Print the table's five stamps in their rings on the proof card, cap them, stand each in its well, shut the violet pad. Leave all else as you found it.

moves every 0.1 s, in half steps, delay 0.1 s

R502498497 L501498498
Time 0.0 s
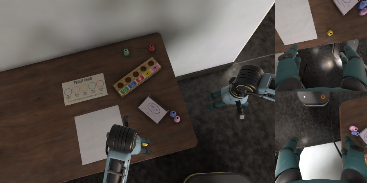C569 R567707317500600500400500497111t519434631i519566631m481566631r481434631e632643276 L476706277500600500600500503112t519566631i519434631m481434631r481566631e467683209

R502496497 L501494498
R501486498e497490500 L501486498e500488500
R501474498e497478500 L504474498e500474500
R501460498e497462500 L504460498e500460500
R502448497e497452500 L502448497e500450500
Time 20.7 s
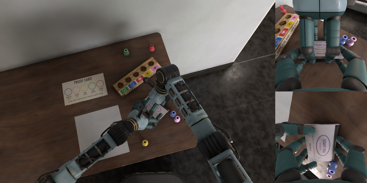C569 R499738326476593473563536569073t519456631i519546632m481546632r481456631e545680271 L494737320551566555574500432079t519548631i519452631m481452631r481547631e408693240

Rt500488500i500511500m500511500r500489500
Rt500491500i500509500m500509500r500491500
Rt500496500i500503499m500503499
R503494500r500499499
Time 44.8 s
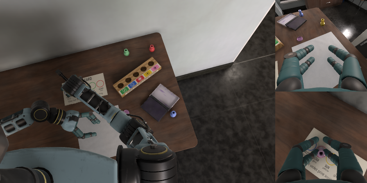C569 R402739355463585537568498573008t519487631i519512631m481513629r481487629e483691286 L435727301575564483477500403035t518526631i519474631m481474631r481525631e330676271

hold
L502500501
hold
hold
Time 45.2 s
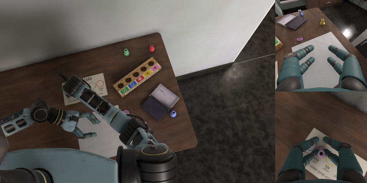C569 R402739355462585538568498573008t519487631i519512631m481513629r481487628e482691286 L435727301575564483477500403035t518526631i519474631m481474631r481525631e331676271

hold
R504502498
R504494498
R502484497
R505476496
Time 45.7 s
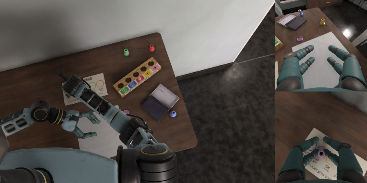C569 R403739355463585537568498573008t519487631i519512631m481513629r481487629e483691286 L435728301575564483477500403035t518526631i519474631m481474631r481525631e331676271

R525466486
R555466474
R591476459e585526464
R618488446e610528450
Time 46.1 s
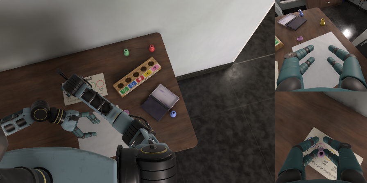C569 R406734353463585537568498573008t519487631i519512631m481513629r481487629e486693285 L434728301575564483477500403035t518526631i519474631m481474631r481525631e331676271

R637498438e625522437
R642504434e629512429
R643506433e629498425
R639506435e627484425
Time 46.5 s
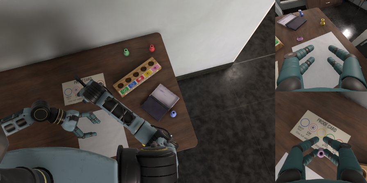C569 R427733344462584538568498573008t519487631i519512631m481513629r481487629e507697275 L435727301575564483477500403035t518526631i519474631m481474631r481525631e331676271

R627506441e617474431
R610506447e600466440
R582508461e574470455
R555510474e548476469
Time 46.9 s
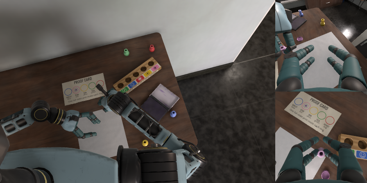C569 R450734334462584538568498573008t519487631i519512631m481513629r481487629e527694262 L435728301575564483477500403035t518526631i519474631m481474631r481525631e331676271

R529508484e526486485
hold
hold
R501500498
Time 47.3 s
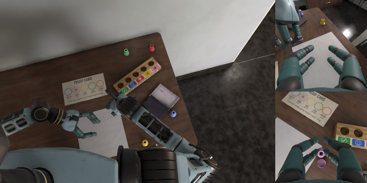C569 R457735331462585538568498573008t519487631i519512631m481513629r481487629e534690258 L435728301575564483477500403035t518526631i519474631m481474631r481525631e331676271

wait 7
R498500499
hold
hold
hold
R520498483497500500500
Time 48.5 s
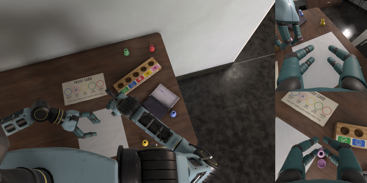C569 R457735331463585537568498573008t519487631i519512631m481513629r481487629e534690258 L435728301575564483477500403035t518526631i519474631m481474631r481525631e331676271

R536498469496502502500
R542502464496502502500
R533506470496500502500
R519508482497500500500
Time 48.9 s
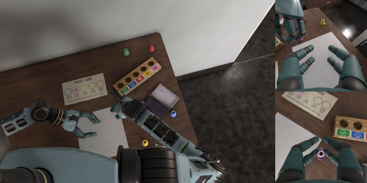C569 R462735326462585536569500573008t519487631i519512631m481513629r481487629e538688255 L435728301575564483477500403035t518526631i519474631m481474631r481525631e331676271

R509510492
R502510497
R501510498
R500510497
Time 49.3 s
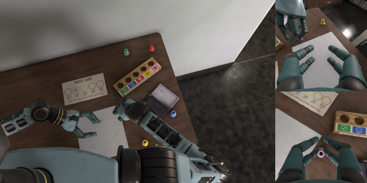C569 R464737325462586535569501573008t519487631i519512631m481513629r481487629e540686253 L435728301575564483477500403035t518526631i519474631m481474631r481525631e331676271

R500510497
R500512497
R501512498
R502512497
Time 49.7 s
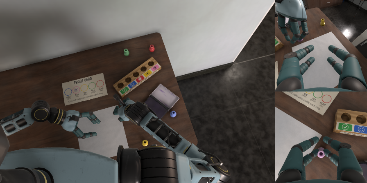C569 R464739325462586535569501573008t519487631i519512631m481513629r481487629e540686253 L435728301575564483477500403035t518526631i519474631m481474631r481525631e331676271

R502514497
R502514497
R502512497
hold
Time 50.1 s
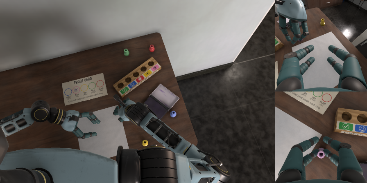C569 R464740325462586535569500573008t519487631i519512631m481513629r481487628e540686253 L435728301575564483477500403035t518526631i519474631m481474631r481525631e331676271

hold
R501500498
R500492500
R500482500
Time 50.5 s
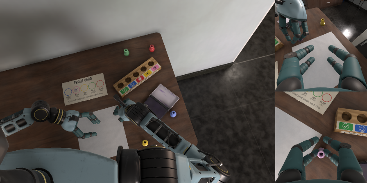C569 R464740324462586535569500573008t519487631i519512631m481513629r481487628e540686253 L435728301575564483477500403035t518526631i519474631m481474631r481525631e331676271

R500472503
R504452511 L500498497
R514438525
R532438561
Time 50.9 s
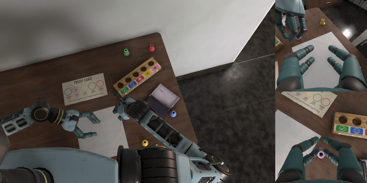C569 R464734326462586535569501573008t519487631i519512631m481513629r481487628e540686254 L435727301575564483477500403035t518526631i519474631m481474631r481525631e331676271

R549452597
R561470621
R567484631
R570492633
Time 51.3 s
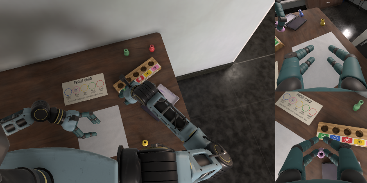C569 R472727342462586535569501573008t519487631i519512631m481511628r481489628e542684263 L435727301575564483477500403035t518526631i519474631m481474631r481525631e331676271

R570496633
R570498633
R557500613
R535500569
